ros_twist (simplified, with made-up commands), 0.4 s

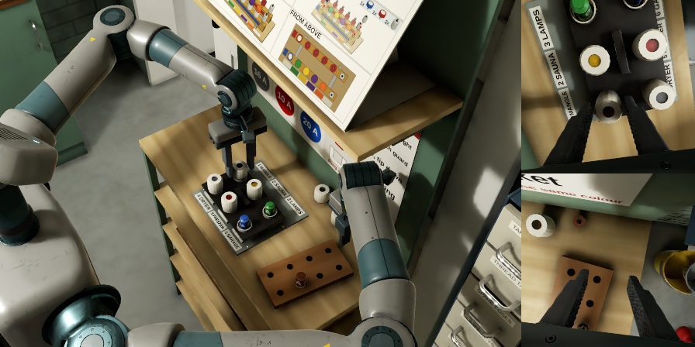R 627 -244 92, 9 0 -100, -5 -100 0, 56. L 572 116 72, 0 0 -100, -99 16 0, 47. Base. Camera 54 -696 1202, 37 52 -77, 81 -59 -1

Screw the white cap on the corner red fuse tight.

right_twist: {linear: {x: 0.000, y: 0.000, z: 0.000}, angular: {x: 0.00, y: 0.00, z: 0.00}}
right_gripper: {position: 0.056}
left_twist: {linear: {x: 0.000, y: 0.000, z: 0.000}, angular: {x: 0.00, y: 0.00, z: 0.00}}
left_gripper: {position: 0.026}
cmd_vel: {linear: {x: 0.000, y: 0.000}, angular: {z: 0.000}}
